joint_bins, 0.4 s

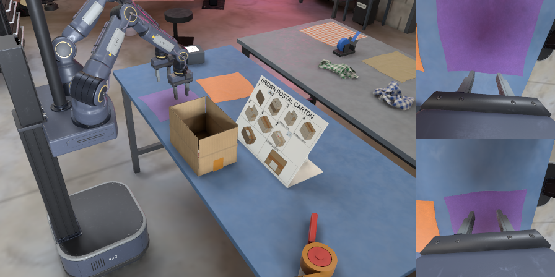R joints -44 70 -46 83 33 49 85, 523 -49 95, -1 0 -100, -100 -3 1, 50. L joints -6 52 -1 90 -28 44 -63, 519 151 95, -1 0 -100, -100 -2 1, 50. Torso joints 589. Base. Camera -181 -1525 1083, 40 68 -61, 87 -50 1

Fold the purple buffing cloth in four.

140 150 136 123 141 109 119 115 132 154 122 122 122 107 133 115 129 128 128 128
